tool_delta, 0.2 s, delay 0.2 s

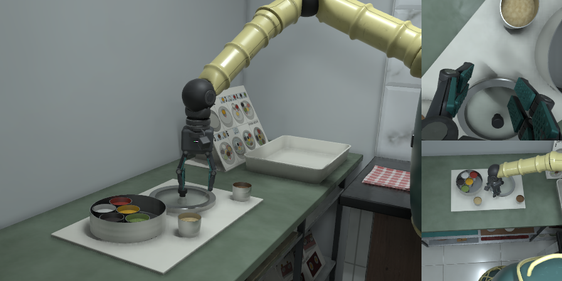R -23 396 1171, 0 100 0, -100 0 4, 63. Base. Camera 498, 1 23 97, 100 -4 0

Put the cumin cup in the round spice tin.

R425430501501499533500 B500500500
